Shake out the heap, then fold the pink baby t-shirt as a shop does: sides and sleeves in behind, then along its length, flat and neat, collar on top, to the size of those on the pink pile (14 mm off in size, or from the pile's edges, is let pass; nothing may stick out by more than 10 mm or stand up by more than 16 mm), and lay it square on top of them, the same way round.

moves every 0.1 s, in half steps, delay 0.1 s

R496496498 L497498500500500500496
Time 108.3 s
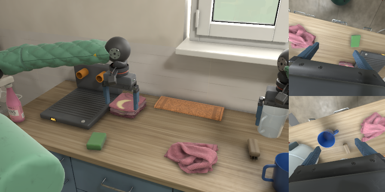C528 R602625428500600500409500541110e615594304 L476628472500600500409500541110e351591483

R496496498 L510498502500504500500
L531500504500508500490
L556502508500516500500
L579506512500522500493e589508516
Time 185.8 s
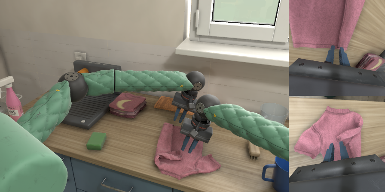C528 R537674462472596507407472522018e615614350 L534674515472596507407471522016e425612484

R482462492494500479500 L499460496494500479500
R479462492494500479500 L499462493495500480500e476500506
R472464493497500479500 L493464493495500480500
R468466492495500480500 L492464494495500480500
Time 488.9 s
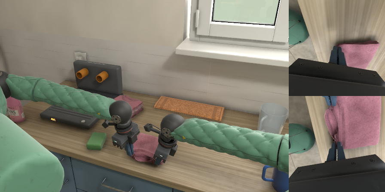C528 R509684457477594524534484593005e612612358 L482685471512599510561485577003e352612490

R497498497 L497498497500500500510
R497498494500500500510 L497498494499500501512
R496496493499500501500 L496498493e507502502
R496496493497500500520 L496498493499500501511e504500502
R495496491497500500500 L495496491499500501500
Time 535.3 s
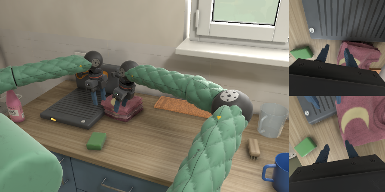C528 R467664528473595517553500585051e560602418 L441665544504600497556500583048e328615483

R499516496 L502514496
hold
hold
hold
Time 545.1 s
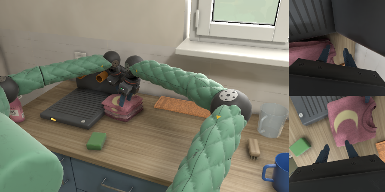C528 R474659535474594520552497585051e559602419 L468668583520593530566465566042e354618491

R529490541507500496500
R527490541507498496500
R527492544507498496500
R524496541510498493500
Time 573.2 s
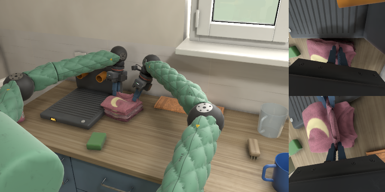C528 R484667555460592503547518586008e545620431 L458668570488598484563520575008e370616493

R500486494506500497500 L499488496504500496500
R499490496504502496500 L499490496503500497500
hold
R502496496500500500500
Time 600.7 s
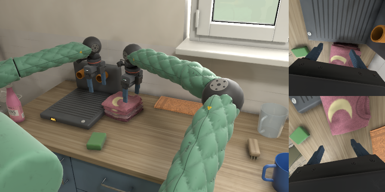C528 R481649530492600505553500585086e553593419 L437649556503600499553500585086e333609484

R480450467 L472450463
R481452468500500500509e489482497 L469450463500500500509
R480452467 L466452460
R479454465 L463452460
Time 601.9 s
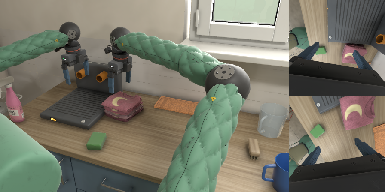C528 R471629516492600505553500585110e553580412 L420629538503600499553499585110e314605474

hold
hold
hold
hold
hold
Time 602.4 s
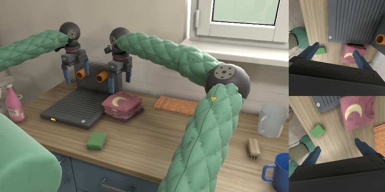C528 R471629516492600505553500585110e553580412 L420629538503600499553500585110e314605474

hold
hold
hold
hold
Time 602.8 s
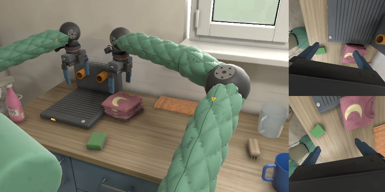C528 R471630516492600505553500585110e553580412 L420629538503600499553500585110e314605474

hold
hold
hold
hold
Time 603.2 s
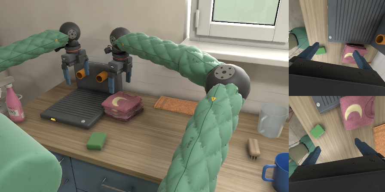C528 R471630516492600505553500585110e553580412 L420629538503600499553500585110e314605474

done
